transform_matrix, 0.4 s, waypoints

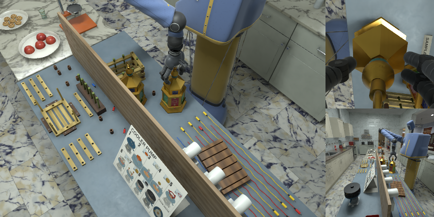R 478 69 1061, -1 1 -100, 96 -27 -1, 73, tips 0 -49 176, 15 47 178, -15 47 178. Base. Camera 1282 645 2202, -43 -35 -83, -63 78 0
matrix: 0.270 0.963 -0.010 0.478 0.963 -0.270 0.007 0.069 0.004 -0.011 -1.000 1.061; gripper: 0.073; thumb: 0.000 -0.049 0.176; index: 0.015 0.047 0.178; middle: -0.015 0.047 0.178
base: 0.000 0.000 0.000

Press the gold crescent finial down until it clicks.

matrix: 0.269 0.963 -0.007 0.478 0.963 -0.269 0.005 0.069 0.003 -0.008 -1.000 1.197; index: 0.015 0.048 0.178
